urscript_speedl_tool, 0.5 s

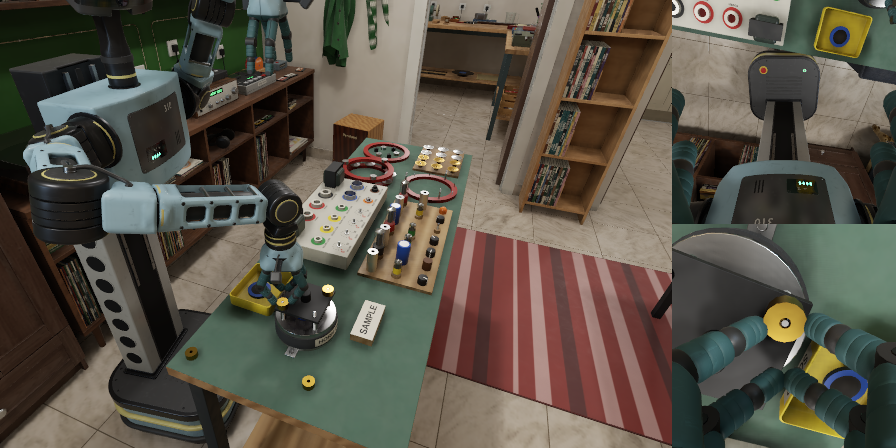R -93 577 594, 0 100 0, -100 0 -1, 20, tips 17 -17 131, 19 19 131, -19 7 127, -19 -7 128. L -129 170 853, 0 100 0, -19 0 -98, 112, tips 19 66 131, 19 -66 131, -19 -66 131, -19 66 131. Base. Camera 680, 2 56 83, 100 -3 0

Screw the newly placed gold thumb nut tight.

speedl(in_tool([0.008, 0.023, 0.001, -0.01, 0.01, -1.34]), a=5) # right
rq_move(243) # right
set_thumb([0.002, 0.014, -0.006]) # right
set_index([0.000, -0.026, -0.009]) # right
set_middle([0.000, -0.009, -0.003]) # right
set_ring([0.000, 0.011, -0.003]) # right
speedl(in_tool([0.000, 0.001, 0.000, 0.00, 0.00, 0.00]), a=5) # left
rq_move(0) # left
set_thumb([0.000, 0.000, 0.000]) # left
set_index([0.000, 0.000, 0.000]) # left
set_middle([0.000, 0.000, 0.000]) # left
set_ring([0.000, 0.000, 0.000]) # left
set_base([0.000, 0.000, 0.000])
